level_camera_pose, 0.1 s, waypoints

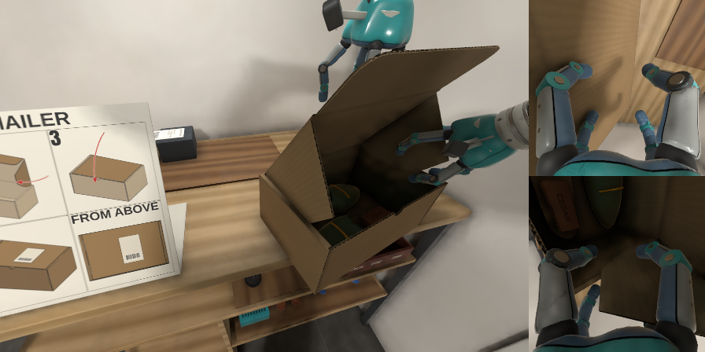R 306 203 330, -25 75 61, 43 -47 77, 65, tips 0 -39 123, 39 0 123, 0 39 123, -41 0 123. L 148 87 338, -5 100 8, -96 -7 27, 81, tips 0 47 124, 46 0 123, 0 -47 124, -47 0 123. Base. Head 24 36. Camera 1154, 0 59 81, 100 0 0
R576551332475575561543453577065t500500500i500500500m500500500r500500500 L537522335495600508404493527081t500500500i500500500m500500500r500500500 B500500500 E500500

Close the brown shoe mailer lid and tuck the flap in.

R579551329475576560543453577066i501500500m500501500 L537522334495600508404493527081 E499500
